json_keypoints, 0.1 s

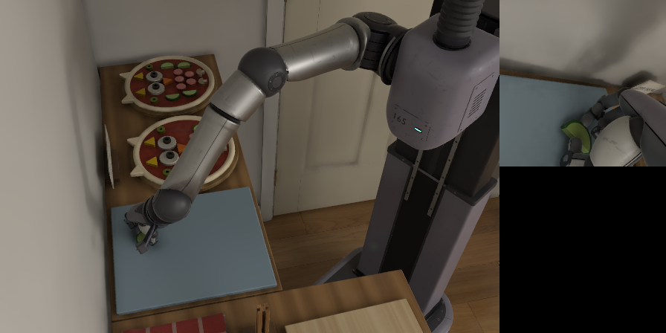R 598 -293 10, 0 0 -100, 13 -99 0, 8, tips 14 24 90, 15 53 91, 6 36 59, -8 34 53. Base. Camera 929 390 987, -48 -50 -72, -73 68 1
{"arm": {"points": [597.5, -293.2, 129.7, 595.9, -279.6, 9.7, 599.6, -307.3, 9.7], "thumb": [14.5, 24.1, 89.7], "index": [15.1, 53.2, 90.9], "middle": [5.7, 36.3, 59.3], "ring": [-8.1, 33.7, 52.6]}, "base": [0.0, 0.0, 0.000]}

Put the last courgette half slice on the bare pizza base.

{"arm": {"points": [597.1, -294.1, 139.6, 596.0, -284.5, 19.6, 598.6, -304.3, 19.6], "thumb": [14.5, 29.0, 88.7], "index": [15.1, 47.2, 89.9], "middle": [5.7, 36.3, 56.6], "ring": [-8.1, 33.7, 50.7]}, "base": [0.1, 0.0, 0.000]}
